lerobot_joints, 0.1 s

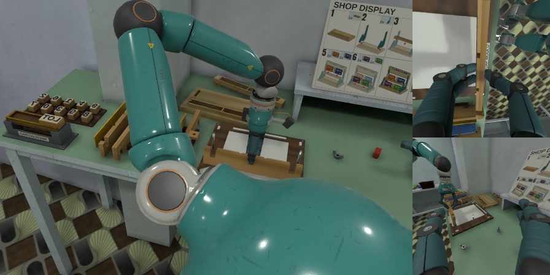R joints 36 46 19 124 108 -64 61, 456 -165 247, 35 93 -7, 94 -35 -1, 126, tips 0 -75 146, 12 74 147, -12 74 147. L joints -29 144 58 119 -54 68 -112, 362 184 105, -13 -2 -99, -98 -15 13, 8, tips 0 12 145, 12 -13 146, -12 -13 146. Torso joints 420. Base. Camera -292 57 691, 72 29 -63, 40 -91 5
{"right_j1.pos": 36.4, "right_j2.pos": 45.8, "right_j3.pos": 19.0, "right_j4.pos": 123.8, "right_j5.pos": 107.7, "right_j6.pos": -63.7, "right_j7.pos": 61.3, "right_grip.pos": 100, "right_thumb_x.pos": 0.0, "right_thumb_y.pos": -74.9, "right_thumb_z.pos": 145.6, "right_index_x.pos": 11.5, "right_index_y.pos": 73.6, "right_index_z.pos": 146.7, "right_middle_x.pos": -11.5, "right_middle_y.pos": 73.6, "right_middle_z.pos": 146.7, "left_j1.pos": -29.5, "left_j2.pos": 144.3, "left_j3.pos": 57.6, "left_j4.pos": 119.3, "left_j5.pos": -54.3, "left_j6.pos": 68.4, "left_j7.pos": -112.5, "left_grip.pos": 7, "left_thumb_x.pos": 0.0, "left_thumb_y.pos": 12.2, "left_thumb_z.pos": 145.1, "left_index_x.pos": 11.5, "left_index_y.pos": -13.3, "left_index_z.pos": 146.1, "left_middle_x.pos": -11.5, "left_middle_y.pos": -13.1, "left_middle_z.pos": 146.2, "t1.pos": 420.0, "forward.pos": 0.0, "left.pos": 0.0, "turn_left.pos": 0.0}

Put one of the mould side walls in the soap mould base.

{"right_j1.pos": 36.5, "right_j2.pos": 45.9, "right_j3.pos": 19.2, "right_j4.pos": 123.9, "right_j5.pos": 107.8, "right_j6.pos": -63.7, "right_j7.pos": 61.4, "right_grip.pos": 100, "right_thumb_x.pos": 0.0, "right_thumb_y.pos": -74.9, "right_thumb_z.pos": 145.6, "right_index_x.pos": 11.5, "right_index_y.pos": 73.6, "right_index_z.pos": 146.8, "right_middle_x.pos": -11.5, "right_middle_y.pos": 73.6, "right_middle_z.pos": 146.8, "left_j1.pos": -32.1, "left_j2.pos": 145.0, "left_j3.pos": 57.8, "left_j4.pos": 120.2, "left_j5.pos": -56.7, "left_j6.pos": 66.1, "left_j7.pos": -111.5, "left_grip.pos": 0, "left_thumb_x.pos": 0.0, "left_thumb_y.pos": -4.2, "left_thumb_z.pos": 137.3, "left_index_x.pos": 11.5, "left_index_y.pos": -0.4, "left_index_z.pos": 141.1, "left_middle_x.pos": -11.5, "left_middle_y.pos": -0.2, "left_middle_z.pos": 141.4, "t1.pos": 419.3, "forward.pos": -0.2, "left.pos": 0.1, "turn_left.pos": 0.0}
